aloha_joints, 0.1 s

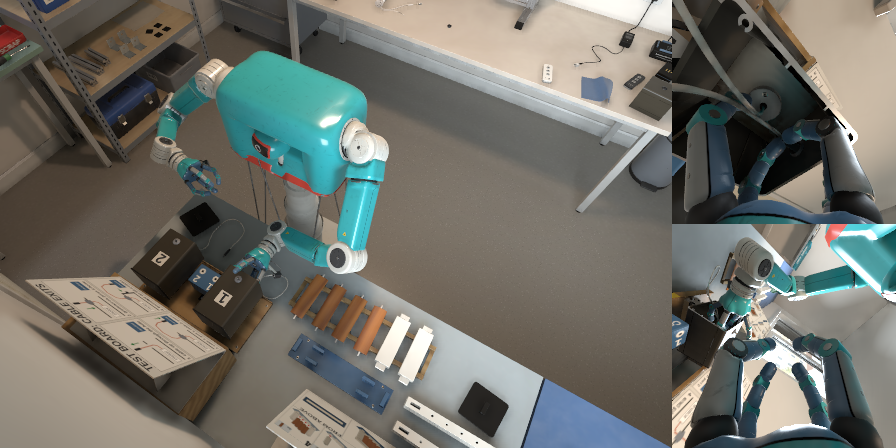R joints 2 48 -15 135 110 -48 -45, 291 -121 289, 10 99 -13, 18 11 98, 30, tips 0 -21 123, 22 0 123, 0 22 123, -21 0 123. L joints 49 25 -97 101 -45 -97 21, 468 89 142, 100 -1 3, 1 100 -1, 2, tips 0 7 111, 52 0 123, 0 -8 111, -81 0 119. Torso joints 470. Base. Camera 773 596 1337, -46 -26 -85, -51 86 2
[0.854, 0.433, -1.692, 1.756, -0.783, -1.699, 0.362, 0.01, 0.000, 0.007, 0.111, 0.052, 0.000, 0.123, 0.000, -0.008, 0.111, -0.081, 0.000, 0.119, 0.030, 0.845, -0.265, 2.362, 1.912, -0.833, -0.780, 0.24, 0.000, -0.021, 0.123, 0.022, 0.000, 0.123, 0.000, 0.022, 0.123, -0.021, 0.000, 0.123, 0.470, 0.000, 0.000, 0.000]

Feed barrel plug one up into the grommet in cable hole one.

[0.858, 0.435, -1.699, 1.765, -0.812, -1.719, 0.352, 0.00, 0.000, 0.003, 0.109, 0.052, 0.000, 0.123, 0.000, -0.002, 0.108, -0.081, 0.000, 0.119, 0.029, 0.846, -0.265, 2.364, 1.912, -0.832, -0.779, 0.24, 0.000, -0.021, 0.123, 0.022, 0.000, 0.123, 0.000, 0.022, 0.123, -0.021, 0.000, 0.124, 0.470, 0.000, 0.000, 0.000]
